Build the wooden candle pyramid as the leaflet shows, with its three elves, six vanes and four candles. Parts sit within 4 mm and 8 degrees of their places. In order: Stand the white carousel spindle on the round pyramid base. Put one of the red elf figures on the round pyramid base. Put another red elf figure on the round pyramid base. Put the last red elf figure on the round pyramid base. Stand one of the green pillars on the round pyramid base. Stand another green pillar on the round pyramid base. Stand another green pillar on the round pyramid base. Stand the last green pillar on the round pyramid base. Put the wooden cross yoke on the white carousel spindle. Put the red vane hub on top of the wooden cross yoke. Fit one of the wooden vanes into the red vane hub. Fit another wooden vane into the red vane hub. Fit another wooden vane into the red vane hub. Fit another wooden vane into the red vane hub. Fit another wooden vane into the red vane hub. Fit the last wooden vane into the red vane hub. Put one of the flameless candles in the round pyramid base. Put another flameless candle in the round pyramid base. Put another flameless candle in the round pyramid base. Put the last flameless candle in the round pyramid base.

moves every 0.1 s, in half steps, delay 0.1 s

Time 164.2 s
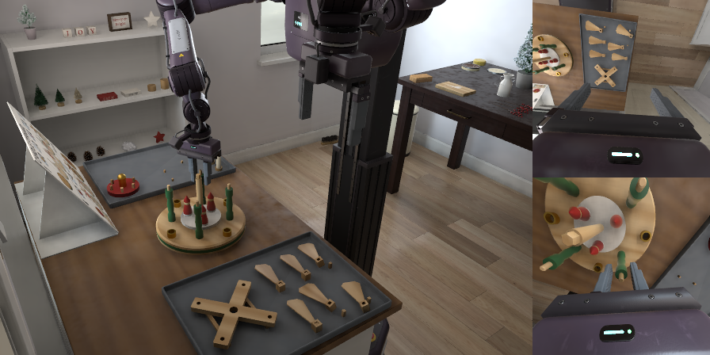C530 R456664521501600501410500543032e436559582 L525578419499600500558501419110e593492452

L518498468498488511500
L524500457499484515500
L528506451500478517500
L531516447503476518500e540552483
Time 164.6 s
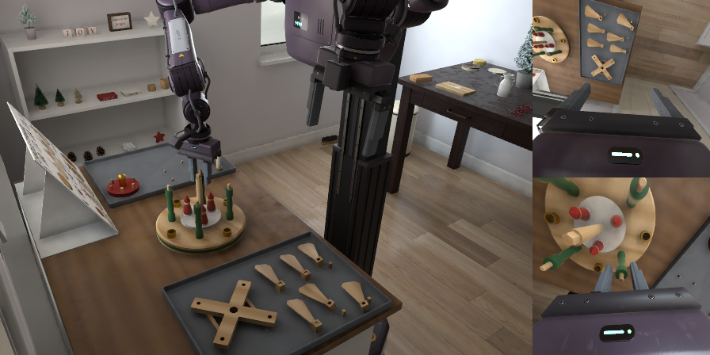C530 R456664520501600501410500543032e436559582 L530579409487599499568508427110e602498451

L531528447503476520500e543564479
L530542450505476519500e539572479
L525554454507476519500e532582477
L518568463508478516500e523590476
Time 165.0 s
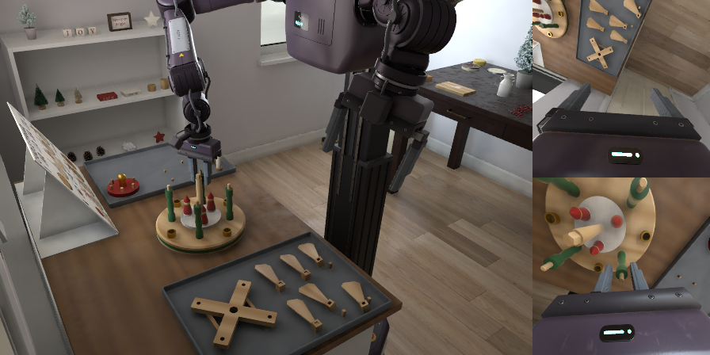C530 R456664520501600501410500543032e436559582 L536588397472596500578522441110e612515447

L503582475510482515500e512596474
L484592487511486513500e493600471
L468596499512490510500e480602469
L451596512513494506500e465600470
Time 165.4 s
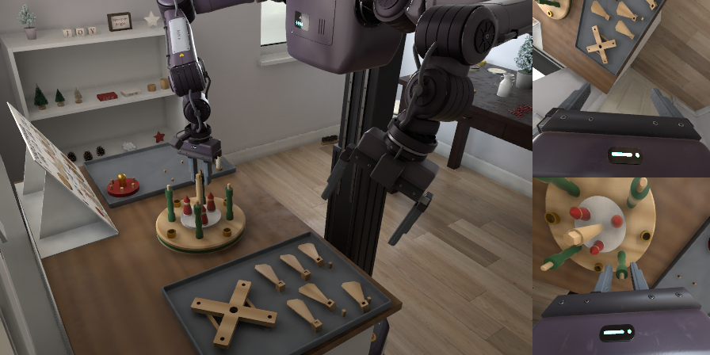C530 R456664520501600501410500543032e436559583 L534609392462592506581536453110e612536441

L431590522510500505500e451590472
L422586532507506502500e436584471
L413570535504510499500e424570473
L410558540503512497500e419554479
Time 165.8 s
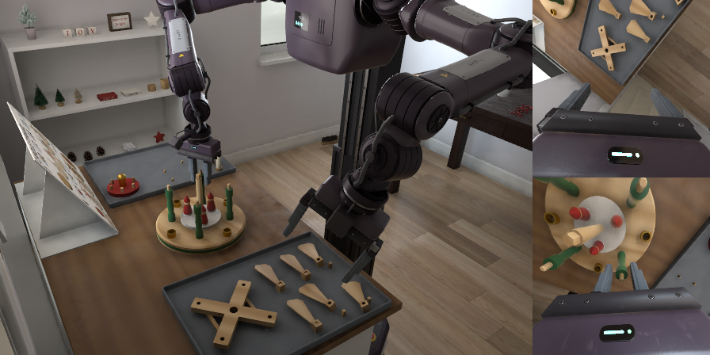C530 R456664520501600501410500543032e436559583 L516628398462591514579540453110e599553436

L410544538499514496500e416540483
L417534536496516495500e418528486
L425522533493516494500e422520491
L434512529492514495500e429510493
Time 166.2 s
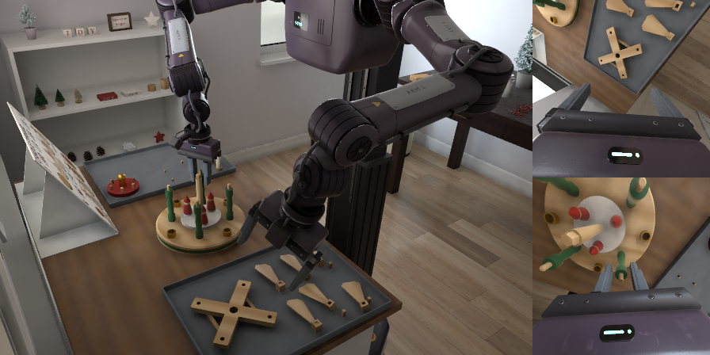C530 R456664521501600501410500543032e436559583 L497636405467593516574536443110e582560432

L443508524492512495500e435506497
L455502517492510497500e445500497
L467500515492508497500
L480498510495506498500
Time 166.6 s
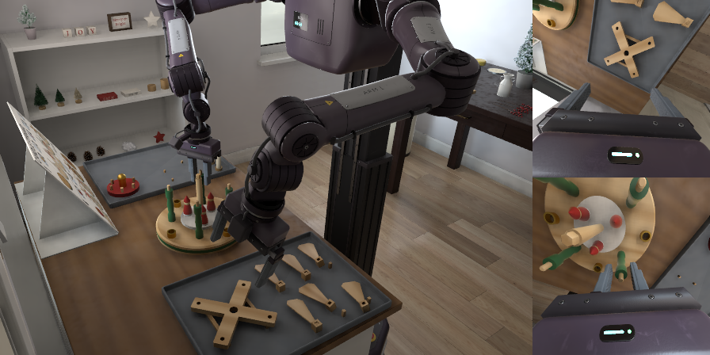C530 R456664521501600501410500543032e436559583 L487638408471595514570531436110e573560431

L490498508
L498496505498500501500
hold
L501498504
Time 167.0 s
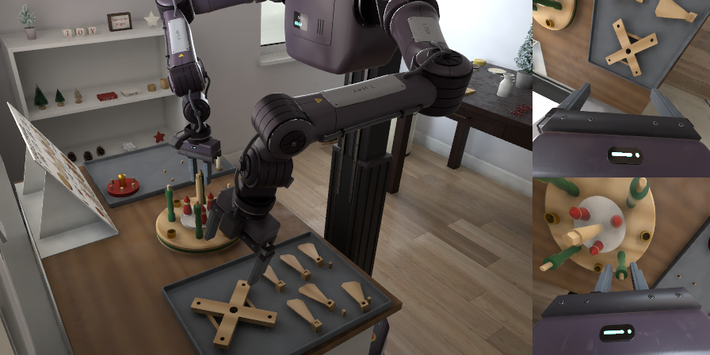C530 R456664520501600501410500543032e436559582 L485638409472595512569529434110e570560431

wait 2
L501498504
L502496506
L503496507
hold
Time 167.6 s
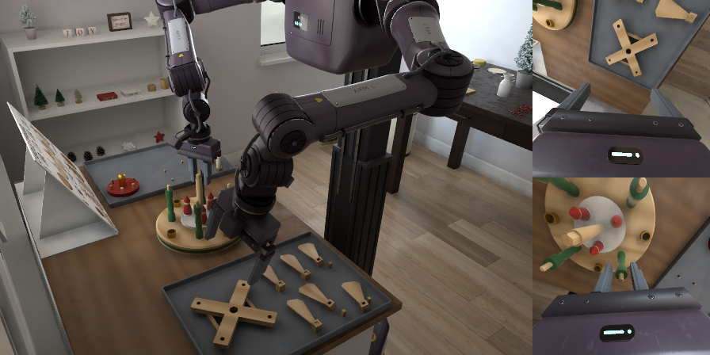C530 R456664520501600501410500543032e436559582 L485638409472595512569529434110e571560431

hold
R501474504 L501500513498506494469
R497446503500500500508 L500506522493512488500
R478434510 L499524532489516483500
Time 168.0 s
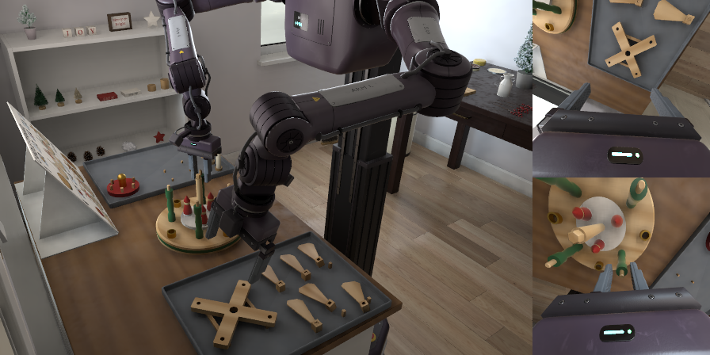C530 R456658520501600501410500543032e435556584 L485638411477597511567524430107e568560431

R459438522500502500500 L502546540487520477500
R434468534500504500500 L500568540484522476500
R413502542500504500500 L499582537486520480500
R405520542500504500500 L500592528490516485500
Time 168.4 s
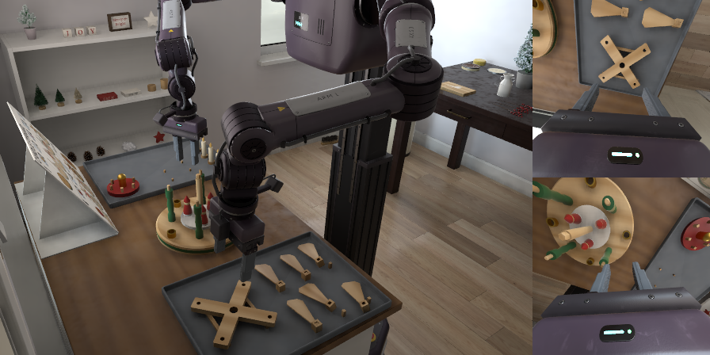C530 R441651527501600500411500545040e433551593 L484653419495600504558506419079e557565434

R405526542500504500500 L503592518492510490500
R407528544498504501500 L502580512494506496500
R409528543498506501500e501502513 L502564506
R409528543501506502500 L503544503
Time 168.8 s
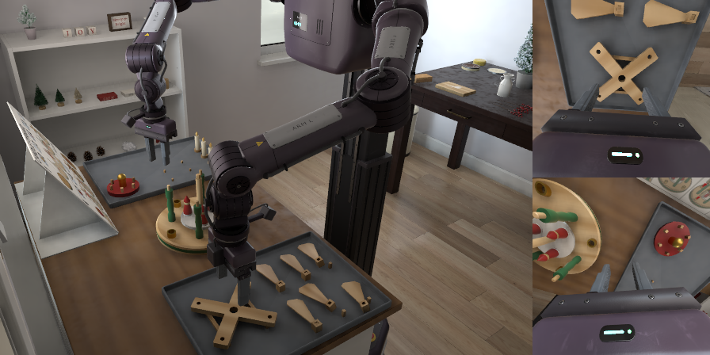C530 R420657535501600500412501548040e433551599 L484671421500600500554500416079e550572439

R407526542501504502500 L503530503500500500500
R410528540498504501500 L501514502
R415528536499504503500
R431528533501504502500
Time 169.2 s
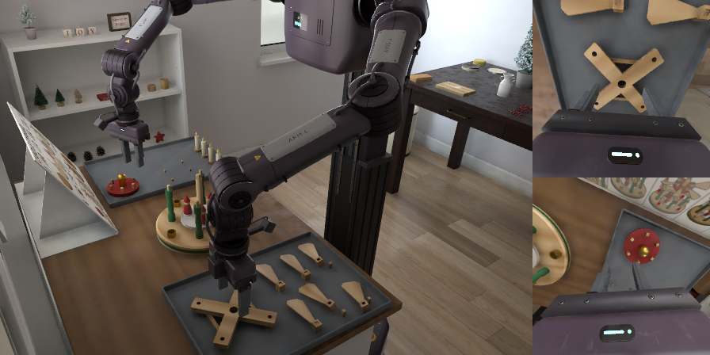C530 R399664544500600500414500551040e434554597 L484676422500600500553500415079e549574440

R447526524
R471524515
R489522506
R499512503
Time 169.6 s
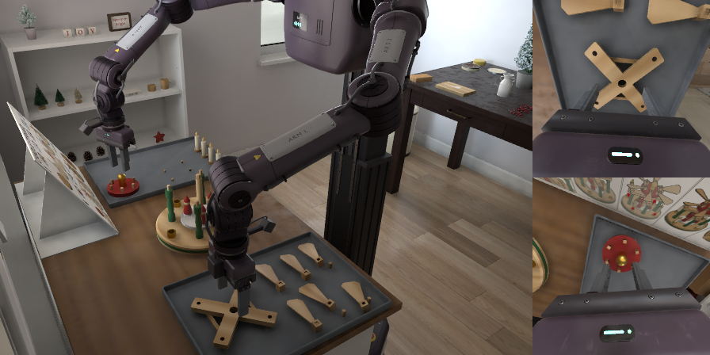C530 R391670547500600500414500552040e435558592 L484676421500600500554500416079e549574440

hold
L503498503
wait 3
L503498501
R504498500 L504498499
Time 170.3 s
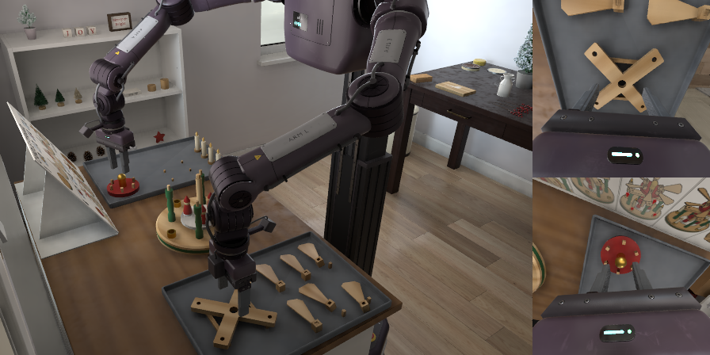C530 R391671547500600500415500552040e435559592 L484676421500600500554500416079e549574440

hold
L503498501
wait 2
L503514501
L503530501e476508516
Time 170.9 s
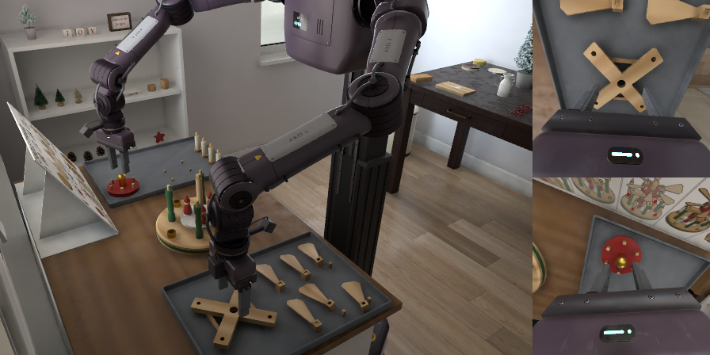C530 R391671547500600500415500552040e435559592 L484676421500600500554500416079e548574440

L503534503
L503528501
L505524502
L504516500
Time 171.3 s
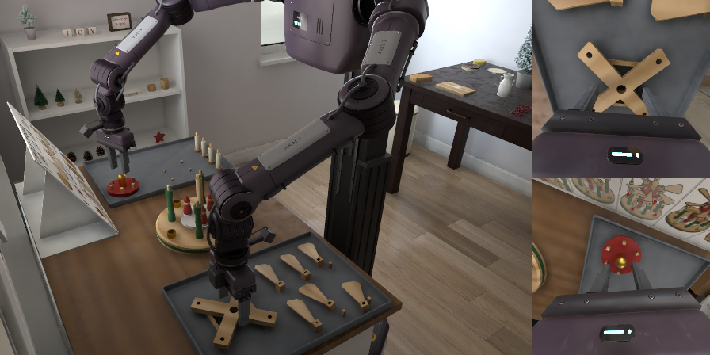C530 R391671547500600500415500552040e435559592 L484683421500600500553500415079e546576443

hold
hold
L501498502500500500460
L501498502500500500460
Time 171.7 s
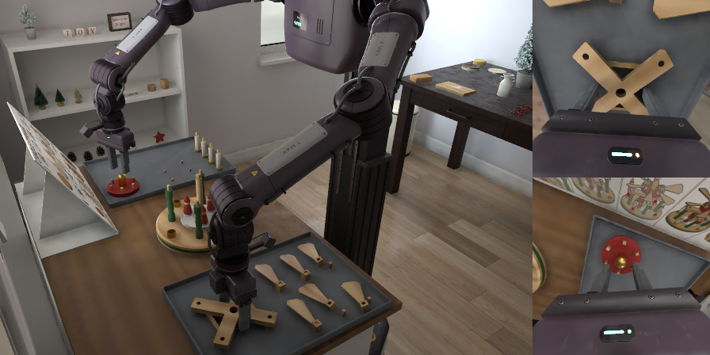C530 R391671547500600500415500552040e435559592 L485685421500600500553500415079e545577444

L503496503500500500460
hold
L503498501498500501460
L503498501498500501490
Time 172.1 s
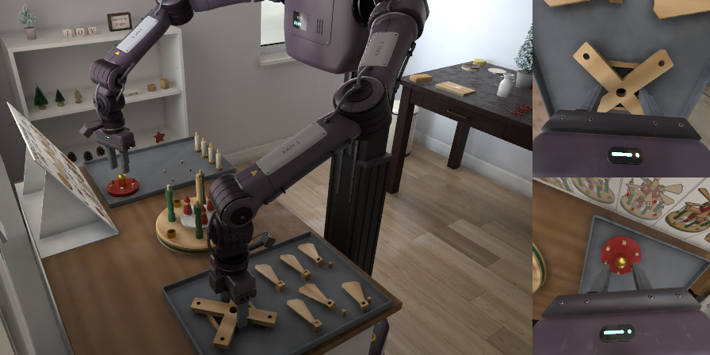C530 R391671547500600500415500552040e435559592 L485685421500600500553500415062e545577444

L503498503500500500490
L503498503500500500490
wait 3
L503498501
hold
hold
L503478501
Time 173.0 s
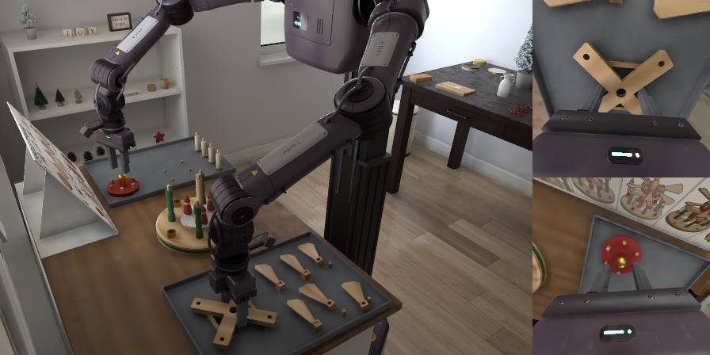C530 R391671547500600500415500552040e435559592 L485685421500600500553500415061e545577444

L504456505
L507442525500508500500
L515440550502518499500
L519446572500526500500
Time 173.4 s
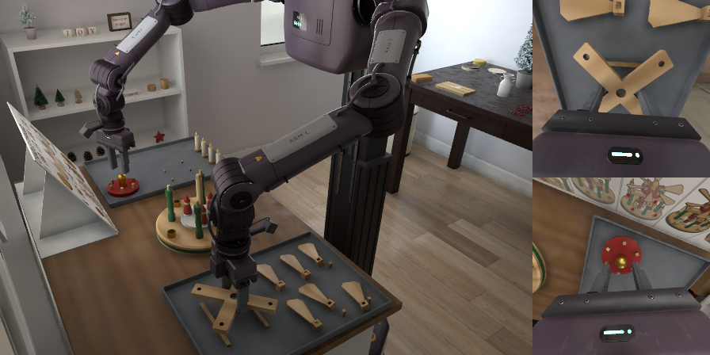C530 R391671547500600500415500552040e435559592 L485676425500600500550500413061e550574440

L520456587500532500500
L520462593502534499500e514486491
L520464593502534499500
L515464591500536500500
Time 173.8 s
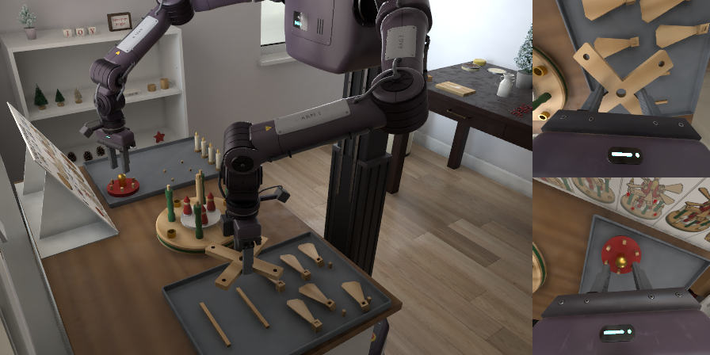C530 R391670547500600500415500552040e435559592 L489666444500600500527500404061e558570436

L508464589500536500500e480488499
L498462586502536499500e459472499
L489462583502536499500e441458501
L479464581499534498500e424454509
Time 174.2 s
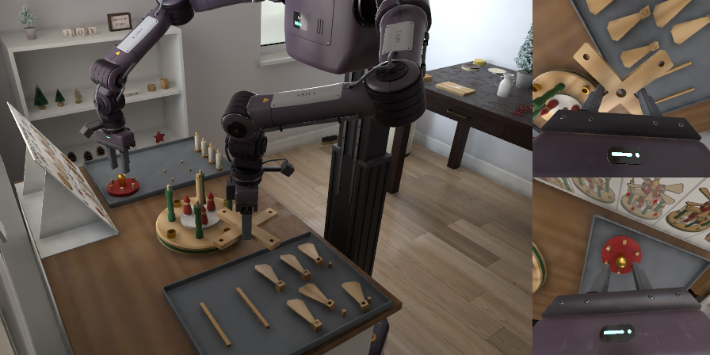C530 R391671547500600500415500552040e435559592 L490658463500600500499500400061e555566435

L470464578500534500500e416448517
L459462573502536499500e417454525
L451462568500536500500e419468535
L444464566500534500500e414464545
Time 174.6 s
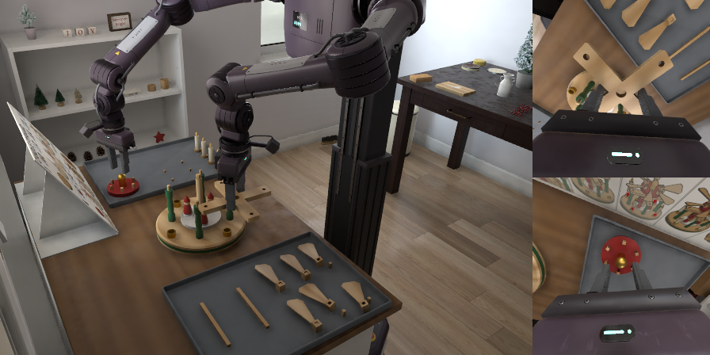C530 R391671547500600500415500552040e435559592 L480649481500600500469500405061e534554440

L436464563500534500500e420464549
L435464559500534500500e423460557
L440468555500530500500e434464557
L449474547501526502500e445466553
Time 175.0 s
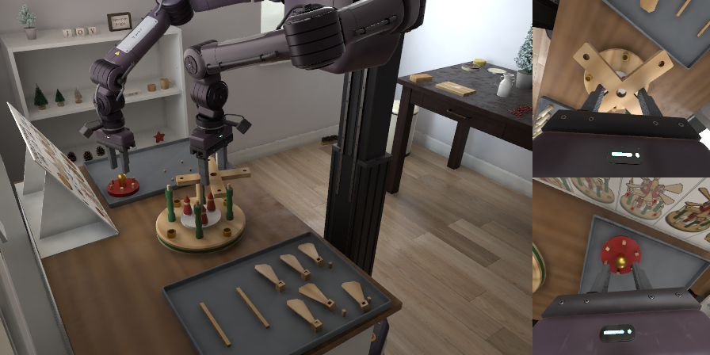C530 R391671547500600500415500552040e435559592 L466643493501600500448500415061e521547449

L459484539501522502500e456470549
L471496526501516502500e467480538
L486510514500510500500
L494514507
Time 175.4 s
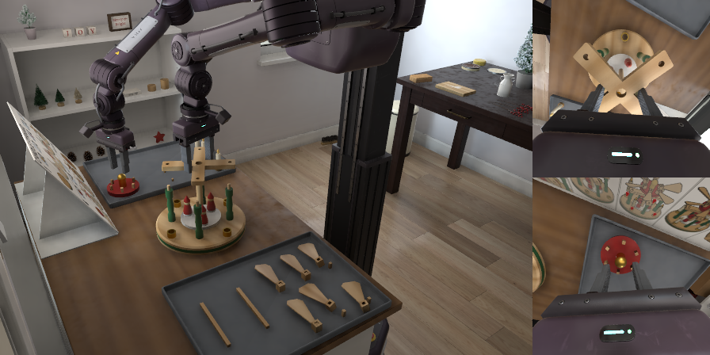C530 R391671547500600500415500552040e435559592 L457641501501600500435500424061e511541460

L501516502
L504510499
hold
hold
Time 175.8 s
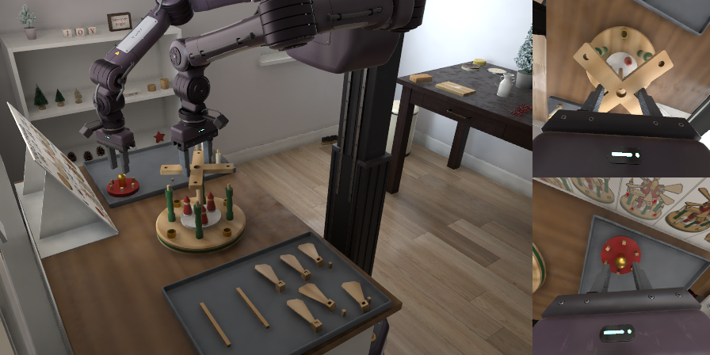C530 R391671547500600500415500552040e435559592 L457644501501600500435500424061e510543461

hold
hold
hold
L504498499
hold
L504498499
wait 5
L504500499
L504506500503500501500
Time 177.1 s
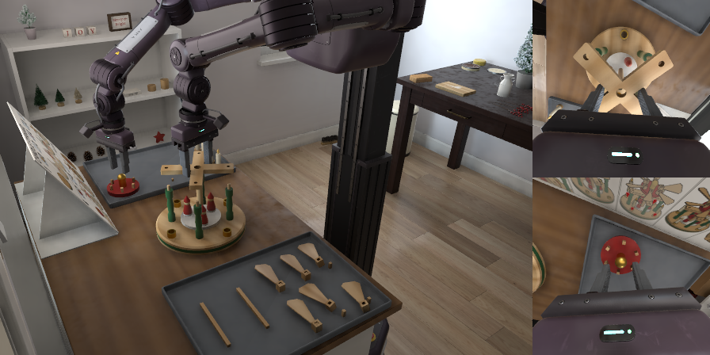C530 R391671547500600500415500552040e435558592 L457644501501600500435500424061e510543460

L505510502
L504508500501502502500
L502508499
L503508501
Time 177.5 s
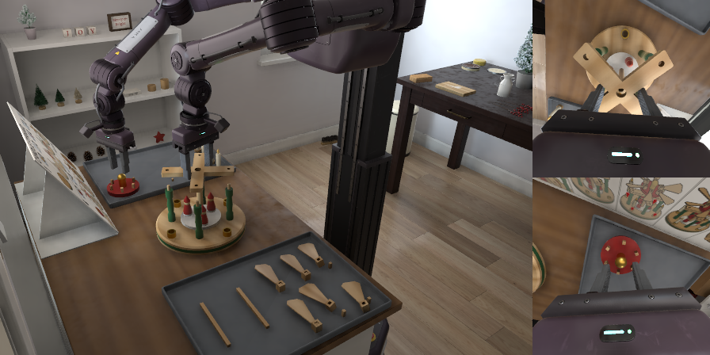C530 R391671547500600500415500552040e435558592 L457646501500600501435500424061e511544460

L503508501
L504508499
L504508499
L504508499
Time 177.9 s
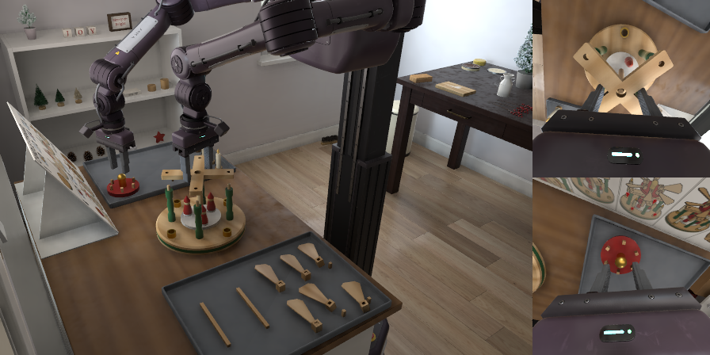C530 R391671547500600500415500552040e435558592 L457648501500600501435500424061e510545460

L504508499
L504508499
L504506500
L503506501
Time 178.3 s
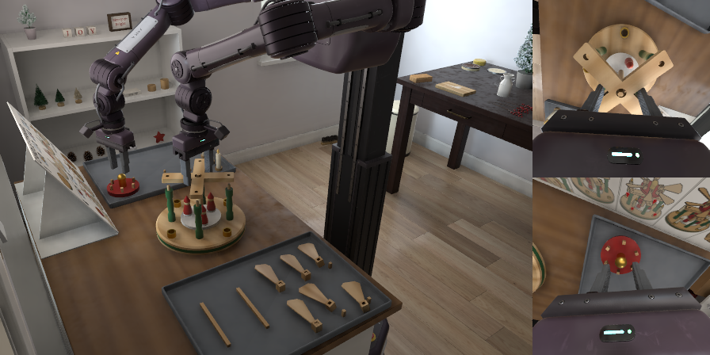C530 R391671547500600500415500552040e435558592 L457651501500600501435501424061e510547461

L502506499
L504506499
L504506500
L504506499
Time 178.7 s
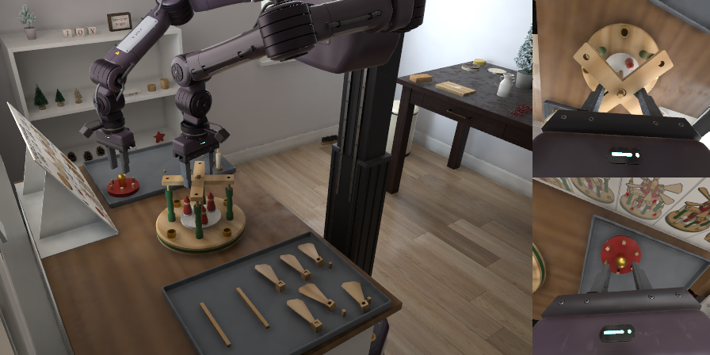C530 R391671547500600500415500552040e435558592 L457652501500600501435500424061e510548461

L504508499
L504508500
L503506501
L502506499
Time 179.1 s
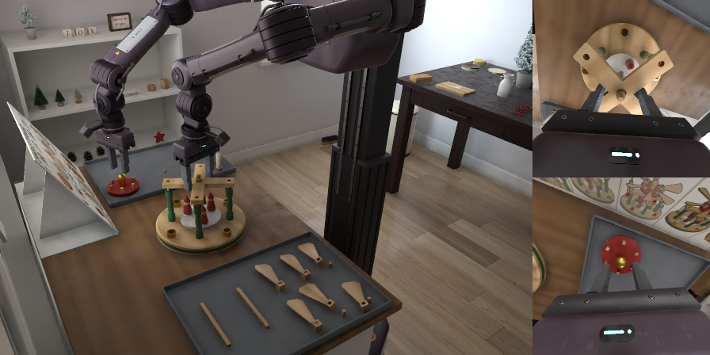C530 R391671547500600500415500552040e435558592 L457654501500600501435500424061e510549462

L504508499
L504508500
L504508500
L504506499
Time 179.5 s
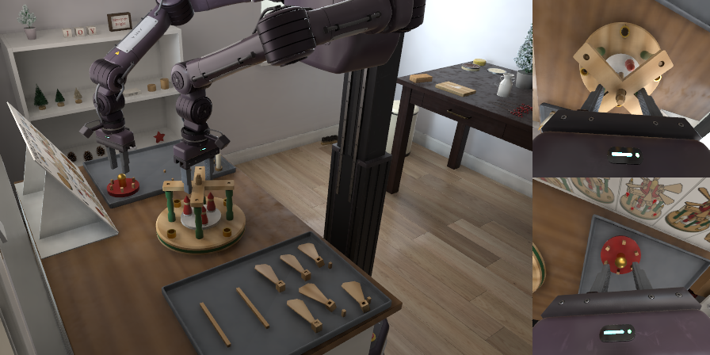C530 R391671547500600500415500552040e435558592 L457656501500600501435500424061e510550462

L502506499
L503504501
L504502500
hold
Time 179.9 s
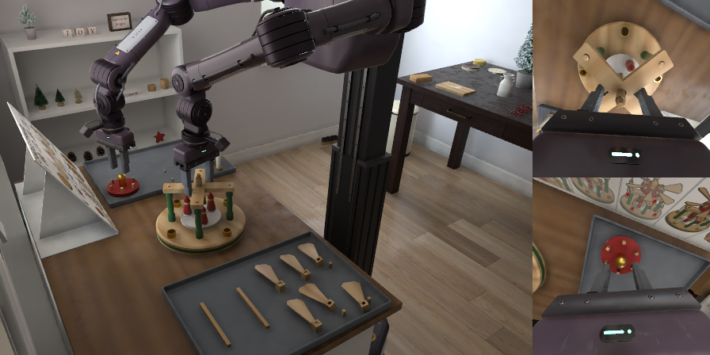C530 R391671547500600500415500552040e435558592 L457658501500600500435500424061e509551463

hold
L504498499500500500500
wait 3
L502498499500500500514
hold
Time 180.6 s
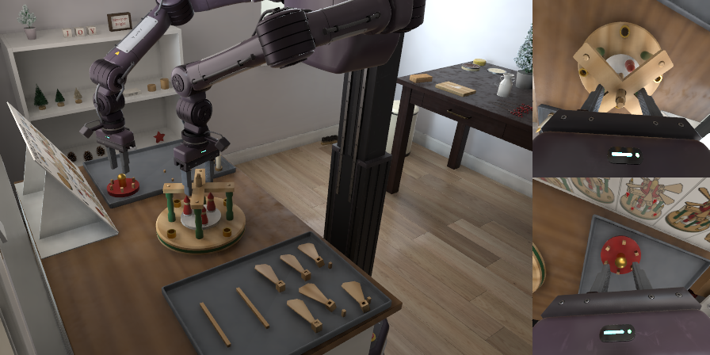C530 R391671547500600500415500552040e435559592 L457658501500600500435500424061e510551462

hold
L504498500
hold
hold
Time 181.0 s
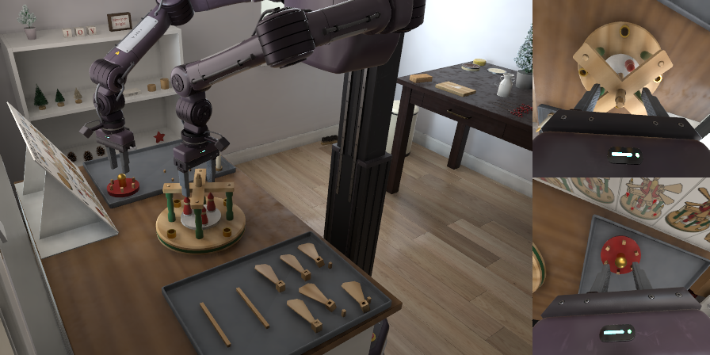C530 R391671547500600500415500552040e435558592 L457658501500600500435500424075e509551463

hold
hold
R504514500 L504476499
R506532500501502502500 L506454498501500502460
R506538500 L519444493501502502460
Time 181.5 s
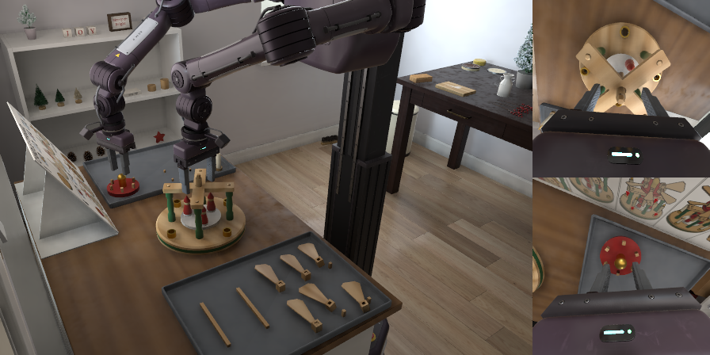C530 R391673547500600500415500552040e435559591 L457654501499600500435500424075e510550462

R504534500 L537448484502506499460
R504526500 L561478470501510497460
R504516500 L581512459500514500471e547496448
R504506500 L590530455500516500500e553502448
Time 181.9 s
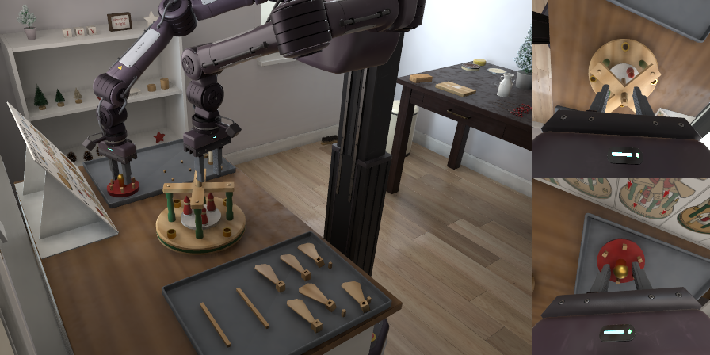C530 R391681547500600500415500553040e438566586 L469648495499600501429500429035e519544450

R504500500498500501460 L590534455500516500500e551504455
L591534457500516500500
R503498503500500500500 L589532458500516500500
R503496501 L590534455500514500500
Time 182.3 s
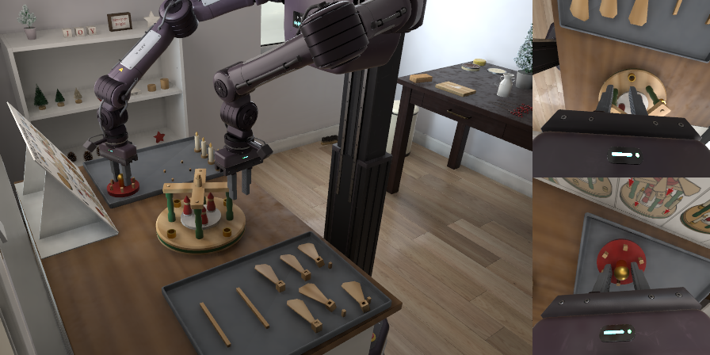C530 R391682547500600500415500553025e438566587 L489655486499600501421500439028e532545440

L590534455500514500500
L588534456500516500500e579518466
L589534458500516500500e589528470
L591534457499514498500e598532476
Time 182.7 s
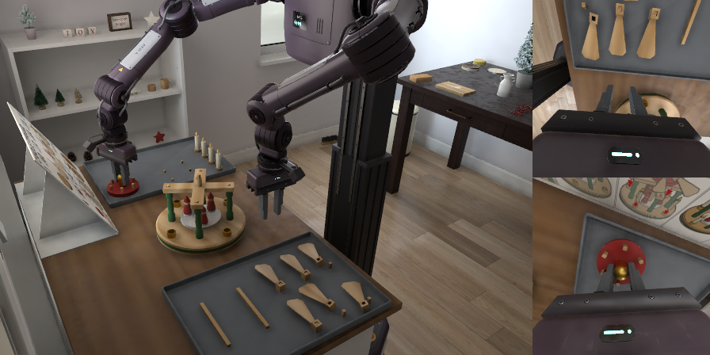C530 R391681547500600500415500553024e438566586 L506662477499600501415500447028e546547434

L589532458500514500500e607530483
L582532458500516500500e602524491
L576532463498514501500e587516499
L563532470498510501500e565510503
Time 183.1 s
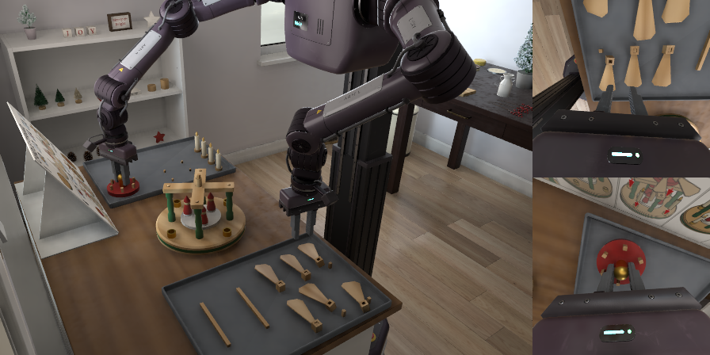C530 R391681547500600500415500553024e438566586 L525670468500600501410501457028e569554430

L547530478500508500500e547512506
L527528486500506500500e524516506
L511522494e501510502
L504512500e494506500
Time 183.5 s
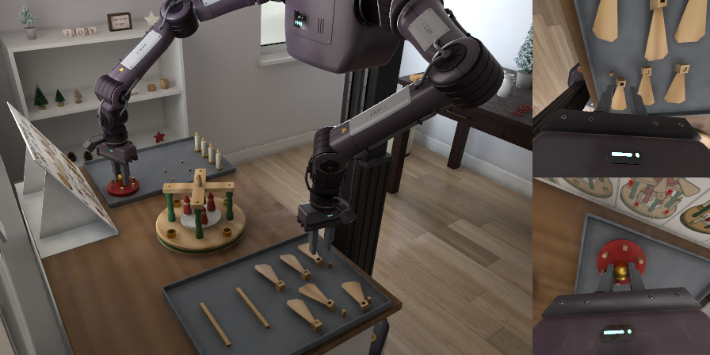C530 R391681547500600500415500553024e438566586 L534677463500600501407500462028e581557431

hold
hold
hold
hold
hold
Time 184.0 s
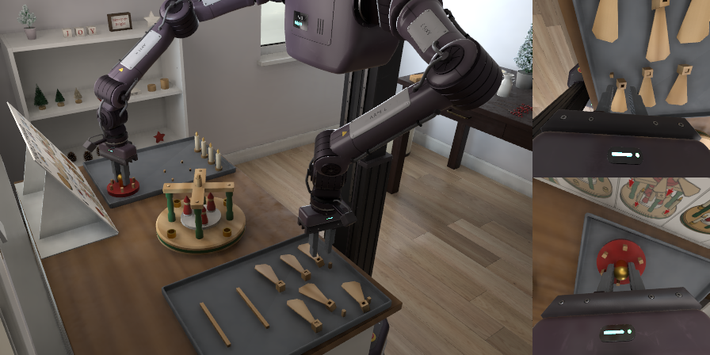C530 R391681547500600500415500553024e438566586 L534677463500600501408500462028e581557431

L499500503
hold
hold
L501498502
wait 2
R503476503
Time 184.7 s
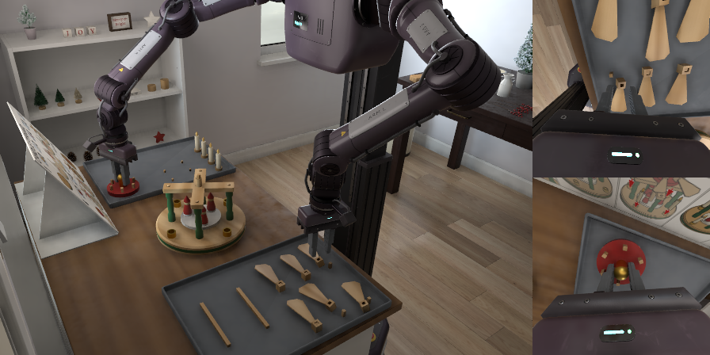C530 R391681547500600500415500553024e438566586 L533678464500600501408500462028e580557431

R503452501
R501432502
R507420502
R521412492500504500500
